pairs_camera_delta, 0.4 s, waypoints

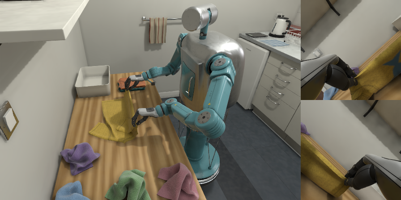R -160 -80 1323, -56 75 36, -80 -38 -46, 0, tips 15 38 125, 22 51 126, 6 50 125. L -82 129 1013, -57 74 36, 80 38 46, 0, tips 15 -38 125, 22 -52 126, 3 -51 126. Base. Camera 772, 0 -83 -56

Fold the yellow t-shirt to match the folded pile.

R: position x=+35 y=+19 z=+23 rotation rx=+0.1 ry=+0.0 rz=+0.0 thumb thumb_x=+6 thumb_y=+42 thumb_z=-24 index index_x=-4 index_y=-29 index_z=-16 middle middle_x=-1 middle_y=-12 middle_z=-7 | L: position x=+36 y=+21 z=+23 rotation rx=+0.0 ry=+0.0 rz=-0.1 thumb thumb_x=+6 thumb_y=-40 thumb_z=-23 index index_x=-4 index_y=+29 index_z=-16 middle middle_x=+2 middle_y=+13 middle_z=-8 | base forward=+0 left=+0 turn_left=+0.0
